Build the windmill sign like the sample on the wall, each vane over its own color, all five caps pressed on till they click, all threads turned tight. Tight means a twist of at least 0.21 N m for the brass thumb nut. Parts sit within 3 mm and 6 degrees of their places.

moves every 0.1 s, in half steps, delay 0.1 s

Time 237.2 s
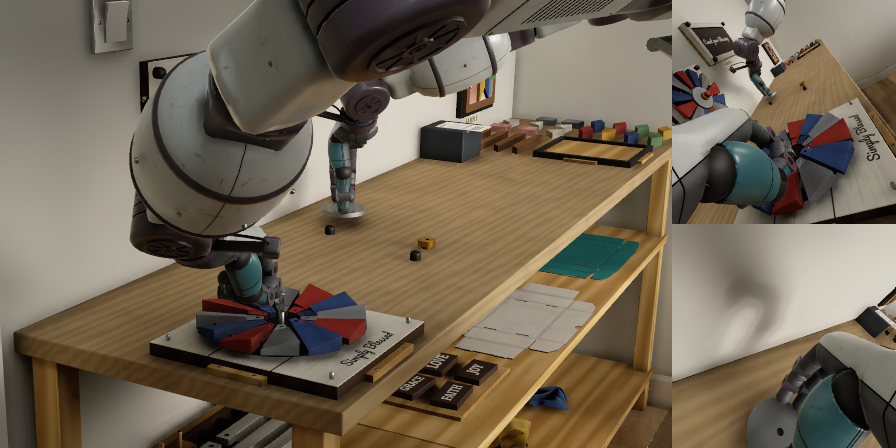C515 R504624731500600502496498600055t520516653i530591655m505593654e612523701 L476617553507596528479529407000t545404618i540369653m507450580e507510431

L505502504i501495497
L520508513i500495497
L536512523i500495497
L546516528i501495497
L546518528i501495497
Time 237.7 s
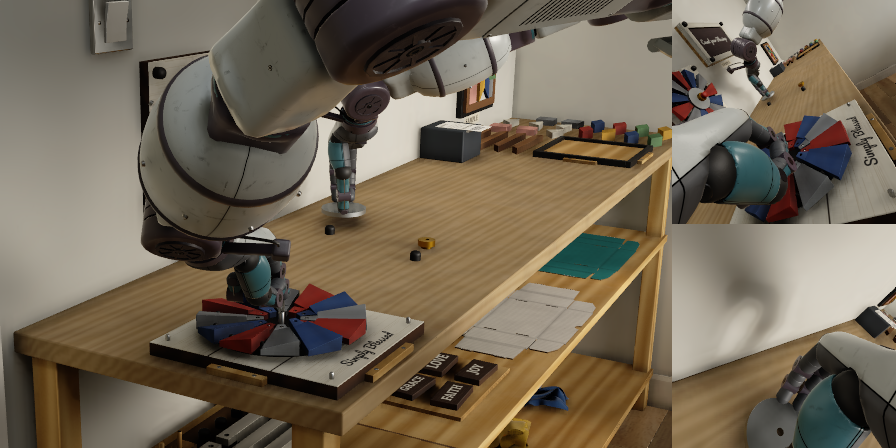C515 R504624731500600502496498600055t520516653i530591655m505593654e612523701 L479618555506596528479529407000t545404618i539369653m507450580e506511432

L538526522i501495497
L523532516i501495497
L514536508i501496497
L505530504i501496497
L498516499i500496497
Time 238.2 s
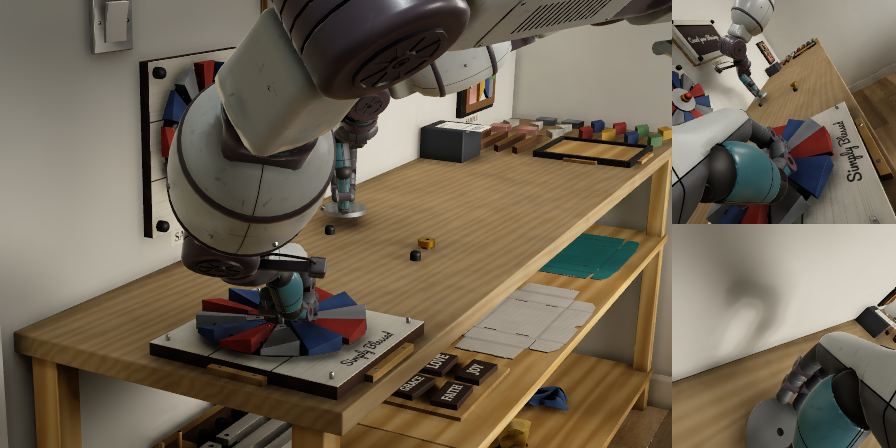C515 R504624731500600502496498600055t520516653i530591655m505593654e612523701 L487625560507596528479529407000t545404618i540368653m507450580e503514435

L495504496i500495497
L495500496i500495497
L495500496i501495497
L495500496i501495497
L495500496i501495497
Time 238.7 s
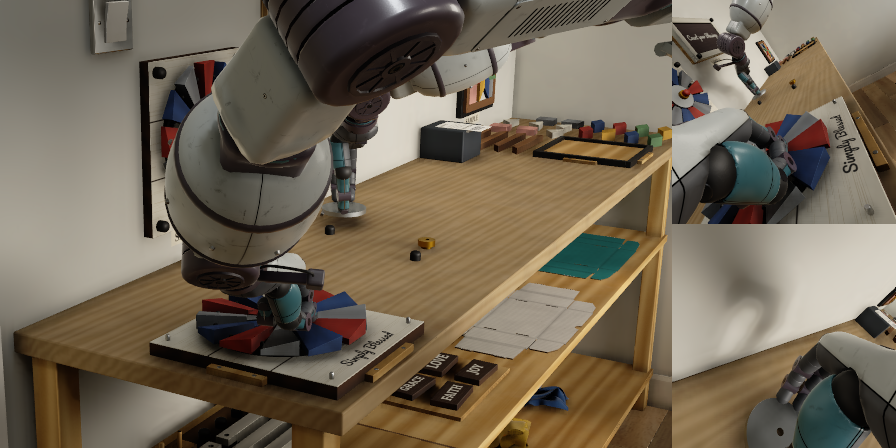C515 R504624731500600502496498600055t520516653i530591655m505593654e612523701 L487627560506596529480529407000t545404618i539369653m507450580e503515435

Li501495497
L500500500i501495497
L503500502i501496497
L503494502i501496497
L502476501i500496497
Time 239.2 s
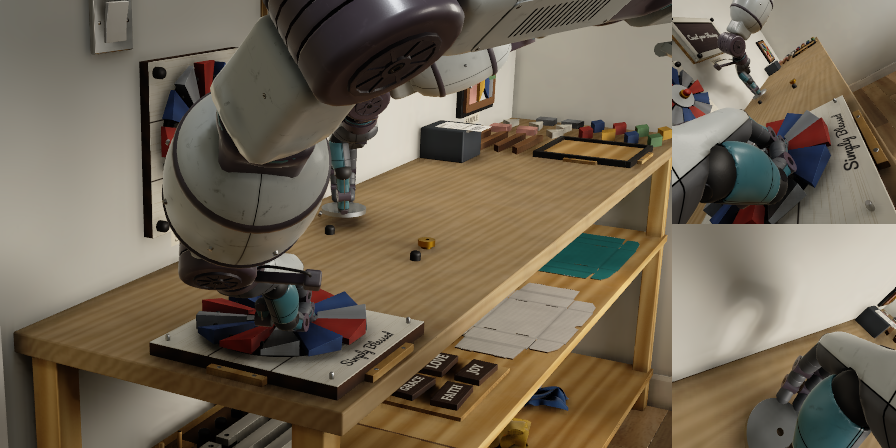C515 R504624731500600502496498600055t520516653i530591655m505593654e612523701 L486627559506596529480529407000t545404618i540368653m507450580e503515435

L492458494i500495497
L472456481i500495497
L456466471i501495497
L449476468i501495497
L455484473i501495497
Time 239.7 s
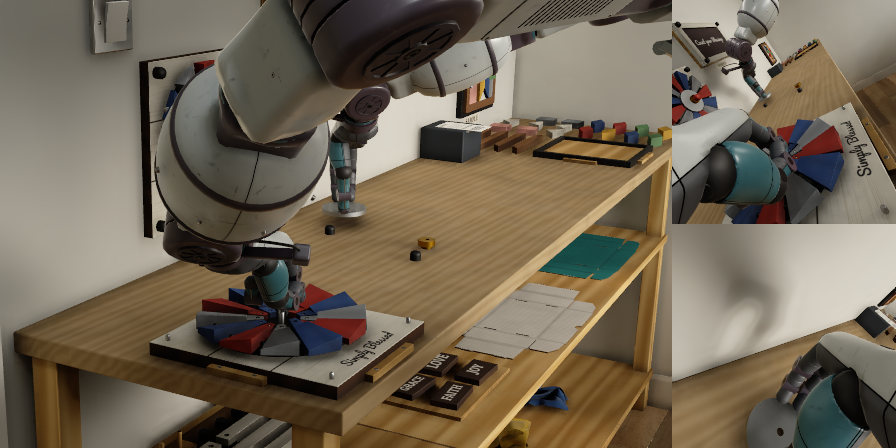C515 R504624731500600502496498600055t520516653i530591655m505593654e612523701 L482619556506596528479529407000t545404618i539369653m507450580e506511432

L472490484i501495497
Li501495497
Li501495497
Li501496497
L505502504i501496497
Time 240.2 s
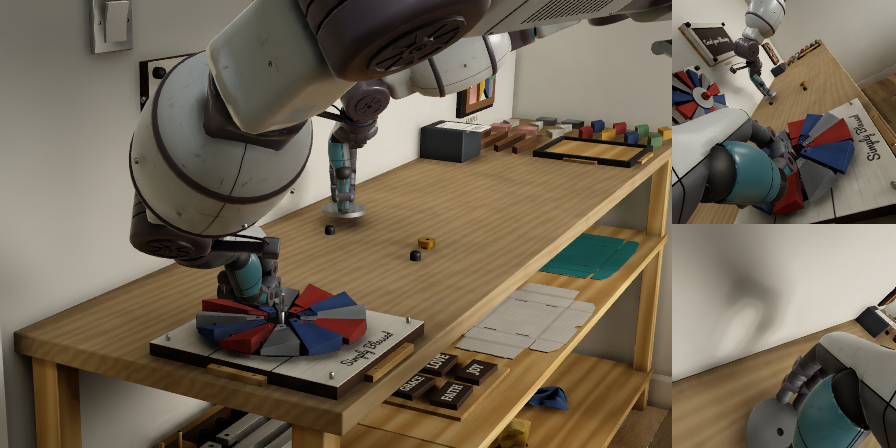C515 R504624731500600502496498600055t520516653i530591655m505593654e612523701 L476617553507596529479529407000t545404618i540368653m507450580e507510431

L520508513i500496497
L536514523i500495497
L546516528i500495497
L546518528i501495497
L538526522i501495497
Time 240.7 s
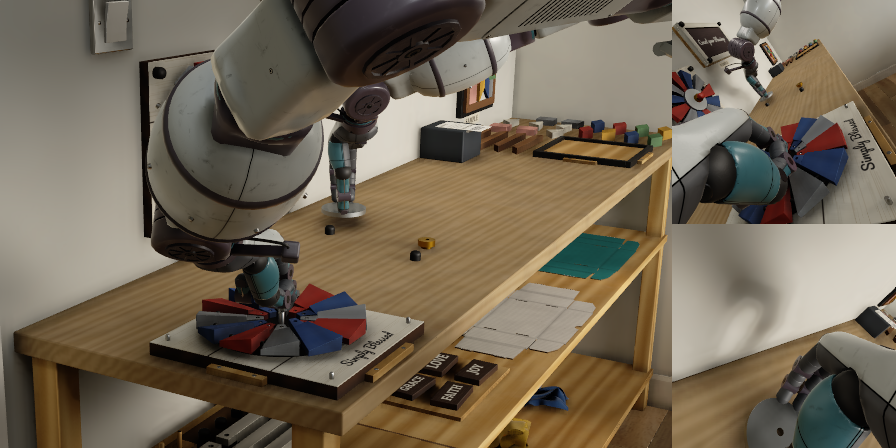C515 R504624731500600502496498600055t520516653i530591655m505593654e612523701 L481619556506596528479529407000t545404618i539369653m507450580e506511432

L525532514i501495497
L511534509i501495497
L503530502i501495497
L498518499i501496497
L495504496i501496497
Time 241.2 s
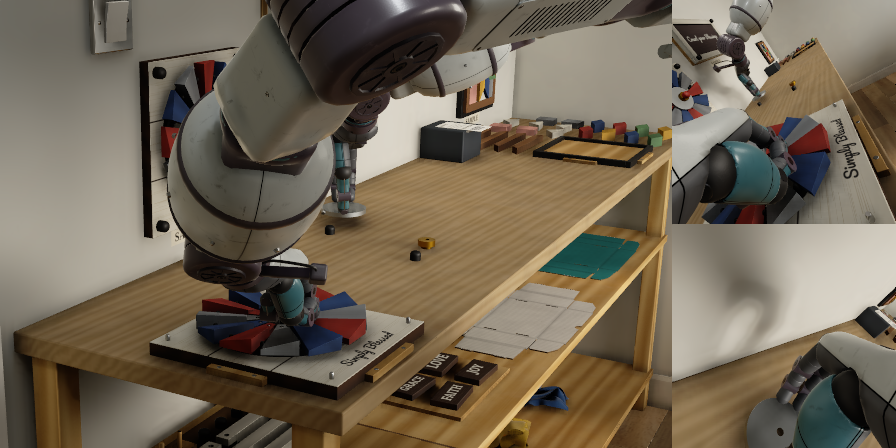C515 R504624731500600502496498600055t520516653i530591655m505593654e612523701 L487626560507596528480529407000t545404618i539368653m507450580e503515435

L497498498i501495497
L495500496i500495497
L494500498i500495497
L494500498i500495497
L498500499i501495497
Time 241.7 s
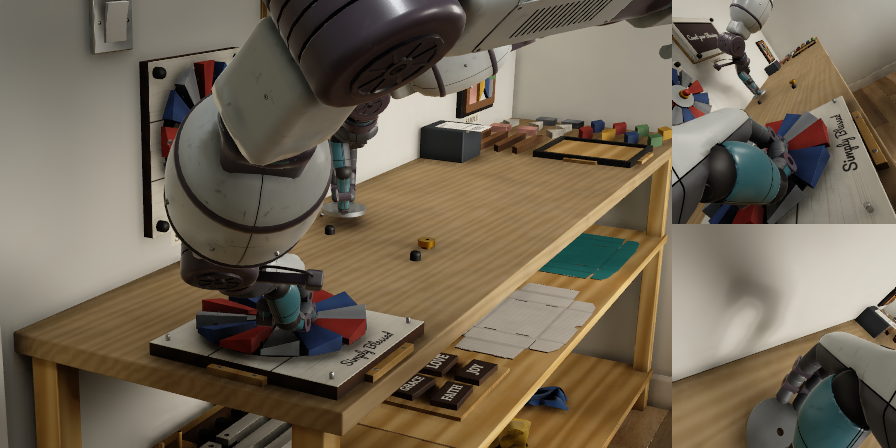C515 R504624731500600502496498600055t520516653i530591655m505593654e612523701 L486627559506596529480529407000t545404618i539369653m507450580e503515435

Li501496497
L504500501i501496497
L504494501i501496497
L502476501i501495497
L491458495i501495497
